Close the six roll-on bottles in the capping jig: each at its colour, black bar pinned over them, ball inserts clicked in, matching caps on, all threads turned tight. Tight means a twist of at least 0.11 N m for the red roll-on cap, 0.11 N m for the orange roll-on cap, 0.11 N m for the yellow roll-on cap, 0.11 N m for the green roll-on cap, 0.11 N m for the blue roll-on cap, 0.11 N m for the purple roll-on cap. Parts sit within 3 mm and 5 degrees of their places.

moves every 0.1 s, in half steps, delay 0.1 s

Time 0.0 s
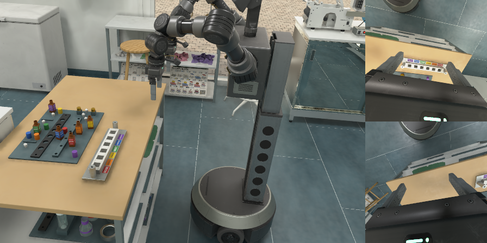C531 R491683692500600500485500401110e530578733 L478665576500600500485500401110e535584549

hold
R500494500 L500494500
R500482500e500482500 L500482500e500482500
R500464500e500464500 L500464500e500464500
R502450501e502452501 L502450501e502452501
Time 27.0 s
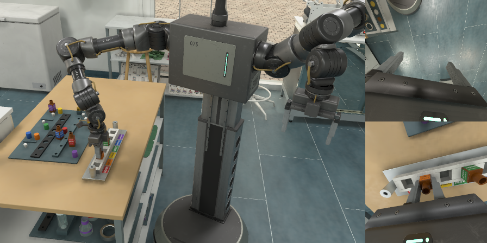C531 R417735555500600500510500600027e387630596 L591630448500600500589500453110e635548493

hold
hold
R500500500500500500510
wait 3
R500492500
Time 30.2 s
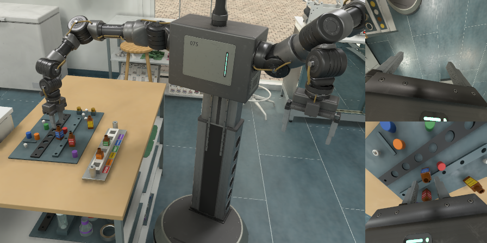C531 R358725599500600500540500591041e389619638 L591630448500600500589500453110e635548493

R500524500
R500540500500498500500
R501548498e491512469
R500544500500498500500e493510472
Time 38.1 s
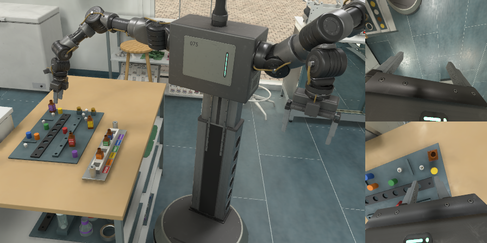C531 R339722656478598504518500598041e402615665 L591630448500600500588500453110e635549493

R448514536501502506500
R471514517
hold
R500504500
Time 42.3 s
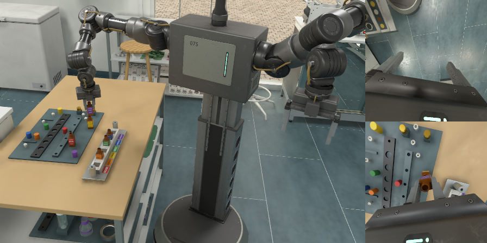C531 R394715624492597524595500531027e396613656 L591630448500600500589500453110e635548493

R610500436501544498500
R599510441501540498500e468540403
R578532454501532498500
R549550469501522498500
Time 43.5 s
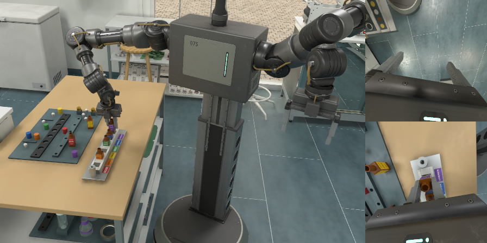C531 R422727607503597525599500490027e387629629 L591630448500600500589500453110e635548493

hold
hold
hold
R502502501
R501506503
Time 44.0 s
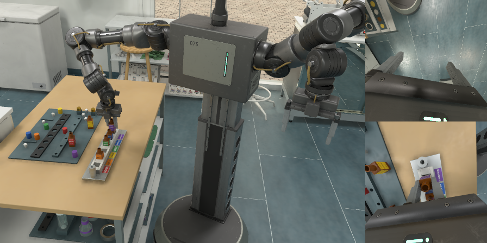C531 R422727607503597525599500490027e387629629 L591630448500600500589500453110e635548493

R501514503
R499522502
R500524500
R500522500
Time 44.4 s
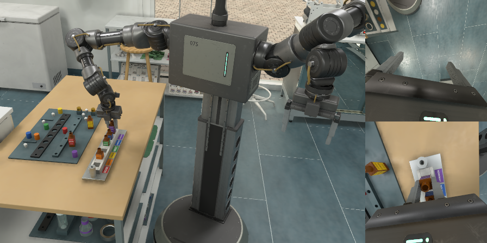C531 R422731607503597525599500490027e388630628 L591630448500600500589500453110e635548493

R500520500
R500516500
R500510500
hold
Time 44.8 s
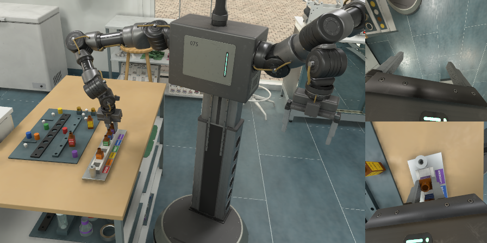C531 R422735607503597525599500490027e388632627 L591630448500600500589500453110e635548493

hold
R500502500500500500510
hold
hold
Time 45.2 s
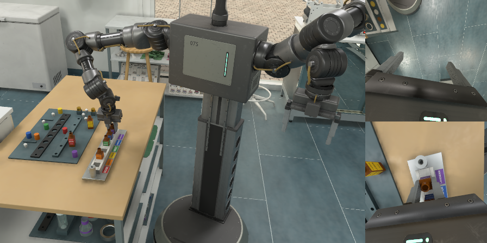C531 R422735607503597526599500490034e388633627 L591630448500600500589500453110e635548493

hold
R500496500
R500484500
R501468498
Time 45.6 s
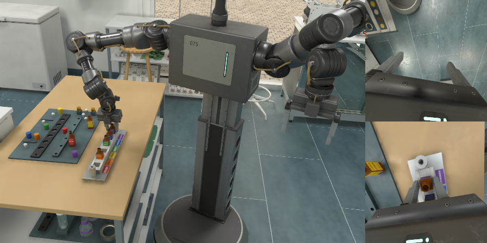C531 R422735607503597526599500490037e388633627 L591630448500600500589500453110e635548493

R502450501
R496442502
R474448515496494500500
R449464530488488500504
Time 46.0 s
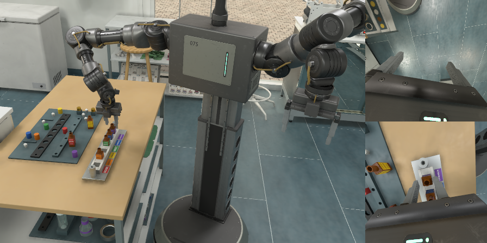C531 R421725607503597525600500490037e388628630 L591630448500600500589500453110e635548493

R418484550481478500500
R395498564474472500500
R386506566472470499500e562432629
R397510561475474499500e555456595
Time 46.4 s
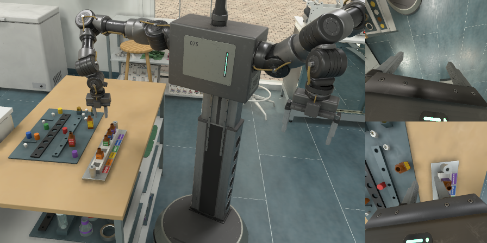C531 R404722618500599512600499506041e394615653 L591630448500600500588500453110e635548493

R422514543481480500500e534478551
R450516528490488501500
R478514512496494500500
hold
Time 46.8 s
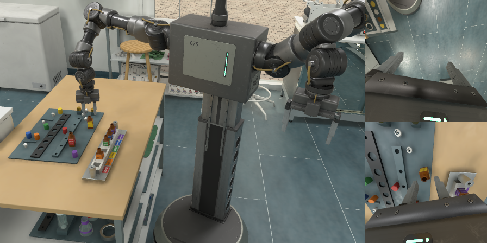C531 R390725626500600501598500518041e402609665 L591630448500600500589500453110e635548493

R499500502499500502500
hold
hold
R501526498
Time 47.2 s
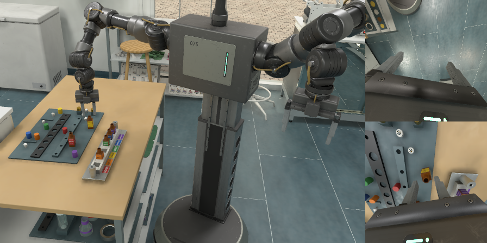C531 R390725626500600500598500519041e402609665 L591630448500600500589500453110e635548493

R501550498
R500558500500498500500
R499548502
R501528503500498500500
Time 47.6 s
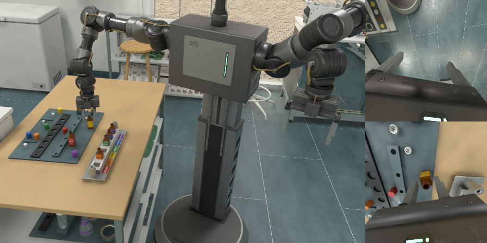C531 R390734626500600500598500520041e399612661 L591630448500600500589500453110e635548493

R502510501
hold
hold
R500498500500500500477
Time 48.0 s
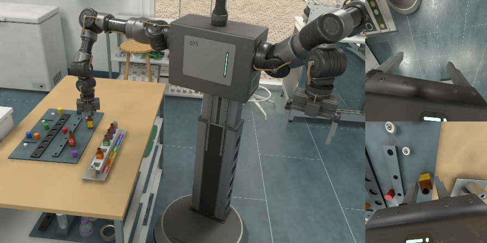C531 R390737626500600500598500520041e397614658 L591630448500600500589500453110e635548493

hold
hold
R500500500
hold
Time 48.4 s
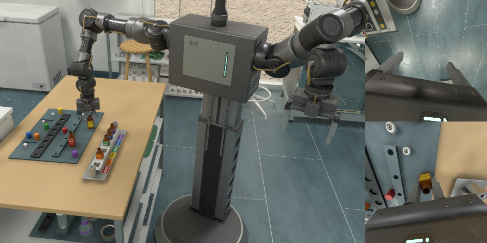C531 R390736626500600500598500520027e397614659 L591630448500600500589500453110e635548493

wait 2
R500492500
R501480498
R506458487500504500500
R515442472500506500500
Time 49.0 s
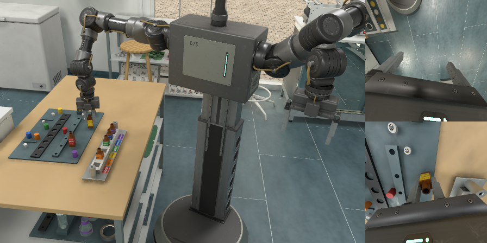C531 R390734626500600500598500520027e398613660 L590630448500600500589500453110e635548493

R527440444500508500500
R541450417500512500500
R548462398501514498500
R551470393501516498500
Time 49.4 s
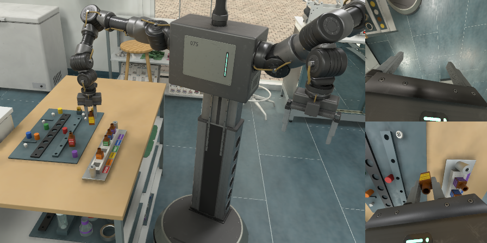C531 R396723613499600500599501513027e399611661 L591630448500600500589500453110e635548493

R553474391501516498500
R553474391500516500500
R553474391500516500500
R551474393500516500500e466524380
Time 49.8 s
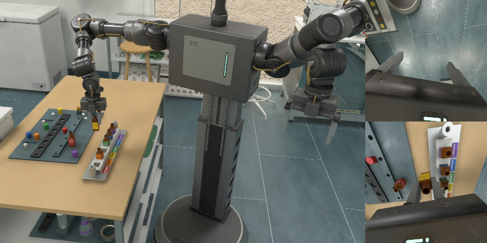C531 R407717591500600500600500502027e391618645 L591630448500600500589500453110e635548493

R549482401500514500500e474520378
R545494408500512500500
R534522434500510500500
R522544457500506500500
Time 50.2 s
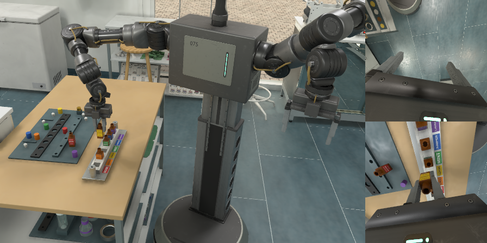C531 R416715572500600500600500492027e385623621 L591630448500600500589500453110e635548493

R512554481
R503550495
R500540500
R500528500
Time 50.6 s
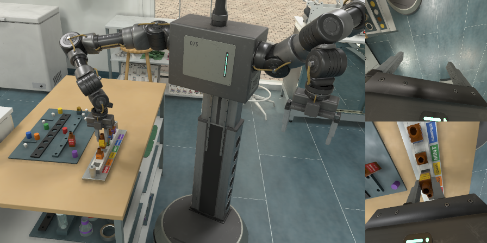C531 R418725568500600500600500490027e386630612 L591630448500600500588500453110e635548493

R502514501
R500504500
hold
hold
hold
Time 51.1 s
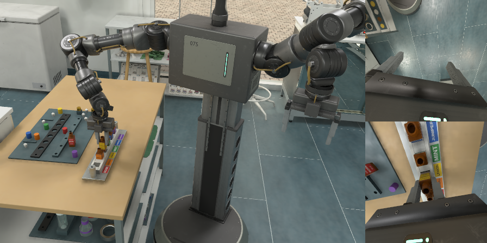C531 R418728568500600500600500490027e386632612 L591630448500600500589500453110e635548493

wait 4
R500502500500502500500
R500506500
R502512501500502500500
R502520501
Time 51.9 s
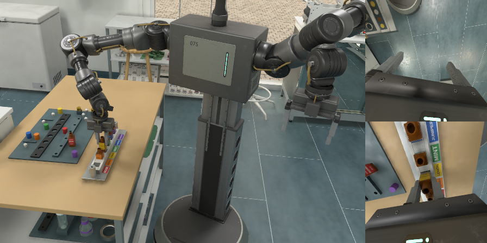C531 R418728568500600500599500490027e386632612 L591630448500600500589500453110e635548493

R500524500
R500522500
R500518500
R501516498
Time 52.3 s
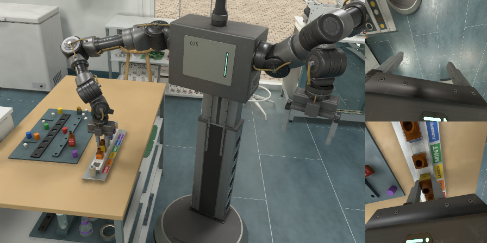C531 R418733568500600500599500489027e387635611 L591630448500600500589500453110e635548493

hold
hold
hold
R500500500500500500510
hold
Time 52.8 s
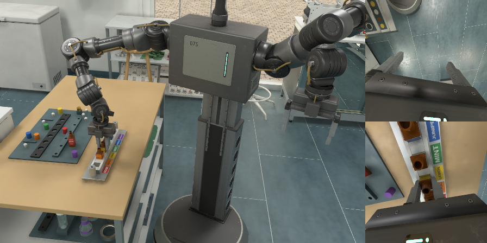C531 R418735568500600500599500489027e387636611 L591630448500600500589500453110e635548493

hold
hold
R499498502
R499486502
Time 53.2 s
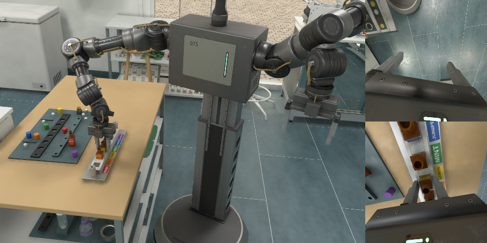C531 R418735568500600500599500489037e387636611 L591630448500600500589500453110e635548493

R500470500
R500452500
R497446501e492468509
R480450509500496500500e494462522
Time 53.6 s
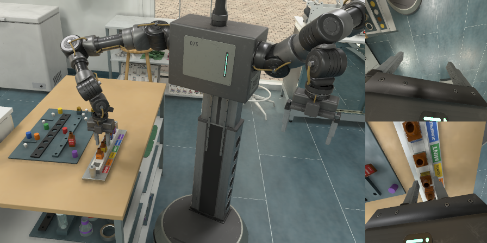C531 R418728568500600500599500489037e386633612 L591630448500600500589500453110e635548493

R455462519500494500500
R422480535500488500500
R400494544501484498504
R384502551501480498500
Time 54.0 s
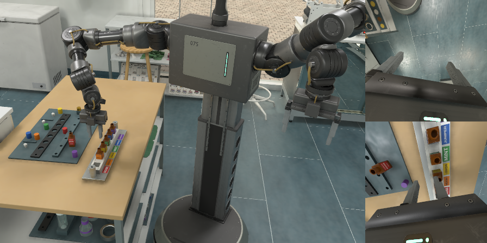C531 R407721572500600500600500495037e386626620 L591630448500600500589500453110e635548493

R383504550500478500500
R392506546499482502500
R409508541499486502500
R436514529499490502500
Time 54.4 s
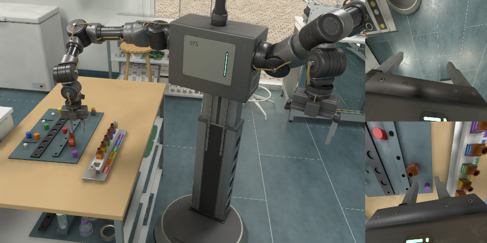C531 R385722582501600500600499508041e387622633 L591630448500600500589500453110e635548493

R459516517501494503500
R480512509
hold
R500500500500500500500
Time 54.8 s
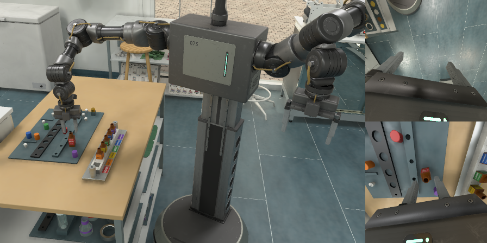C531 R377725586500600500599500512041e388622635 L591630448500600500589500453110e635548493

hold
hold
R501524498
R501548498500502500500
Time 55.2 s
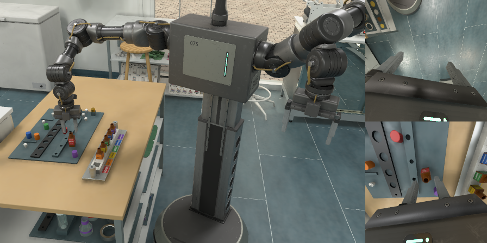C531 R377725586500600500599500512041e388622635 L591630448500600500589500453110e635548493

R500558500
R500550500500502500500
R500530500
hold
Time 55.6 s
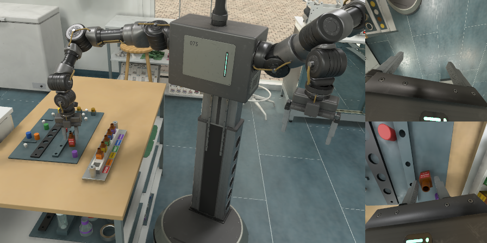C531 R377736586500600500599500511041e388626631 L590630448500600500589500453110e635548493

hold
R502500501500500500477
hold
hold
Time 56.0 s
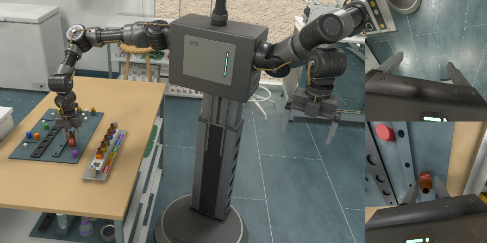C531 R377736586500600500599500511040e388627631 L591630448500600500589500453110e635548493

hold
hold
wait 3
R500490500
R502480497
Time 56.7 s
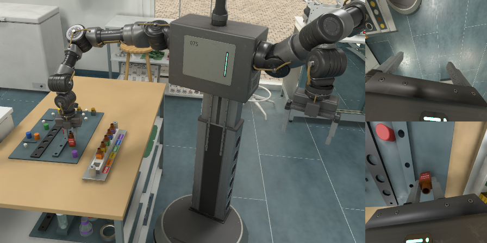C531 R377736586500600500599500511027e388627631 L591630448500600500589500453110e635548493

R511462486499504502500
R525450471500506500500
R548450445500508500500e493488477
R567460426500508500500e489496449
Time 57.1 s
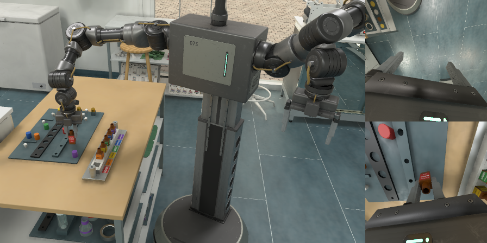C531 R379730583500600500600500509027e387625632 L590630448500600500589500453110e635548493

R577470413500510500500
R580476408501512498500
R580480408501514498500
R580480411500512500500
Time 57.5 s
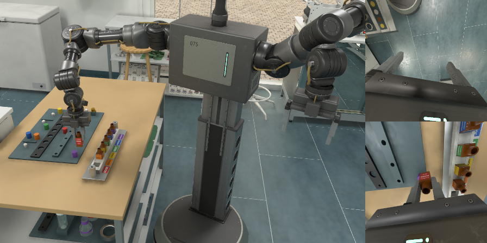C531 R394723566500600500600500502027e385625619 L591630448500600500589500453110e635548493

R579484413500512500500
R575490417500510500500e508502395
R561510432500508500500e512502409
R544530452500506500500e514512431
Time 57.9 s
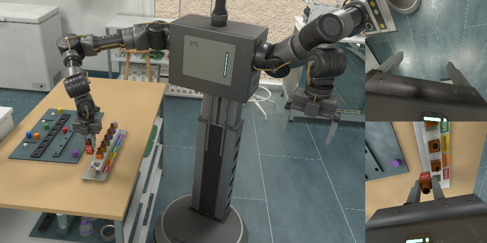C531 R410720549500600500600500493027e386628599 L591630448500600500589500453110e635548493

R525540475e511522462
R508536491498502499500e508520484
R500522500
hold
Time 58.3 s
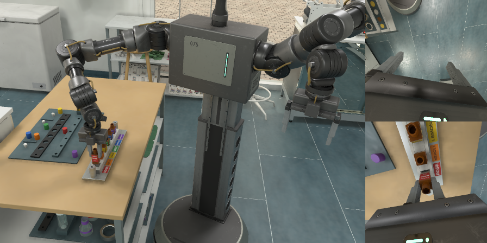C531 R416727542500600500600500490027e388631589 L591630448500600500588500453110e635549493

R500500500500500500500
hold
hold
hold
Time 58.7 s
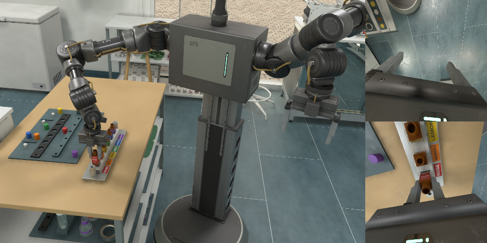C531 R416728542500600500600500490027e388632589 L591630448500600500589500453110e635549493

hold
hold
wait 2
R502502501
R502506501
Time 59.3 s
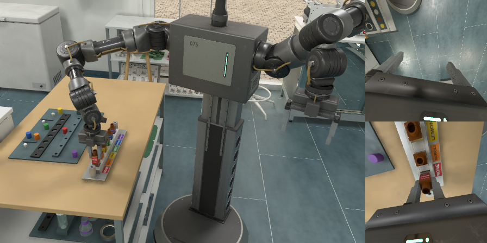C531 R416728542500600500600500490027e389632589 L591630448500600500589500453110e635549493

R499514502
R499520502
R500522500
R500522500
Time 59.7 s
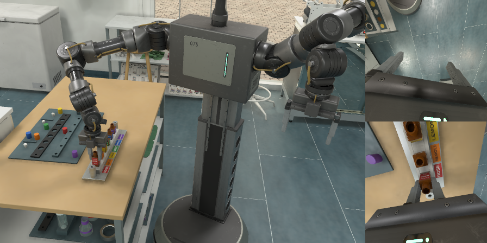C531 R416730542500600500600500490027e389633589 L591630448500600500589500453110e635549493

R500520500
R500516500
R500508500
hold
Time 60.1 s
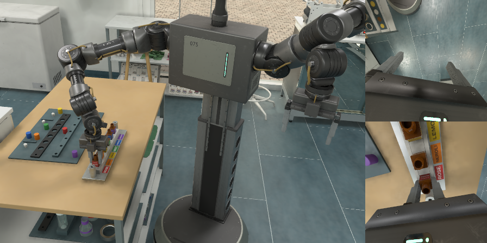C531 R416735542500600500600500490027e390636588 L591630448500600500589500453110e635549493

hold
R500500500500500500510
hold
hold
hold
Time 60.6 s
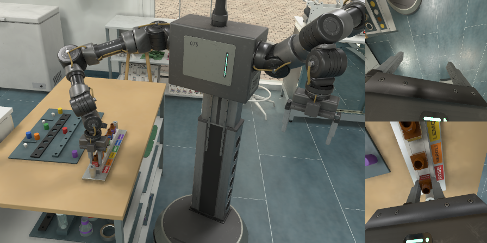C531 R416735542500600500600500490032e390636588 L591630448500600500589500453110e635549493

R502498501
R502484501
R499468502
R500452500
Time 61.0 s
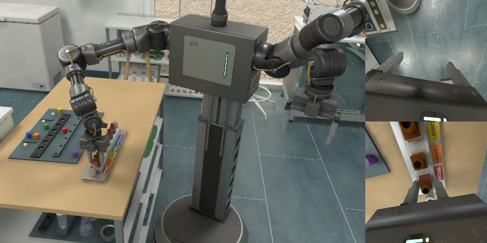C531 R416734542500600500600500490037e389636588 L591630448500600500589500453110e635549493

R496446502
R483452516
R465468535500500500518
R439488557
